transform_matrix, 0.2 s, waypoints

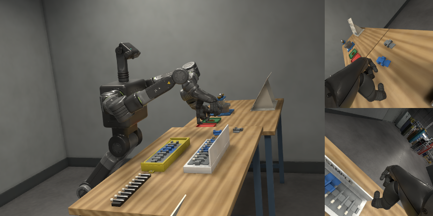R 602 -401 231, 0 0 -100, 99 17 0, 21, tips 17 22 106, 17 73 107, 6 44 74, -10 40 66, -22 39 60. L 443 82 86, 0 -1 -100, -35 -94 1, 22, tips 17 -21 106, 17 -72 108, 6 -44 74, -10 -40 66, -21 -39 60. Base. Camera 991 -1916 580, -36 91 -18, 93 35 -11
right matrix: -0.169 0.986 0.001 0.602 0.986 0.169 0.000 -0.401 0.000 0.001 -1.000 0.231; gripper: 0.021; thumb: 0.017 0.022 0.106; index: 0.017 0.073 0.107; middle: 0.006 0.044 0.074; ring: -0.010 0.040 0.066; little: -0.022 0.039 0.060
left matrix: 0.938 -0.347 -0.002 0.443 -0.347 -0.938 -0.010 0.082 0.002 0.010 -1.000 0.086; gripper: 0.022; thumb: 0.017 -0.021 0.106; index: 0.017 -0.072 0.108; middle: 0.006 -0.044 0.074; ring: -0.010 -0.040 0.066; little: -0.021 -0.039 0.060
base: 0.000 0.000 0.000

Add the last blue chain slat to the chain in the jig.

right matrix: -0.169 0.986 0.001 0.601 0.986 0.169 0.000 -0.401 0.000 0.001 -1.000 0.231; gripper: 0.022; thumb: 0.017 0.021 0.106; ring: -0.010 0.040 0.067; little: -0.021 0.040 0.059
left matrix: 1.000 -0.031 0.000 0.470 -0.031 -1.000 -0.001 0.143 0.000 0.001 -1.000 0.082; index: 0.016 -0.072 0.108; middle: 0.006 -0.044 0.073; little: -0.021 -0.039 0.059
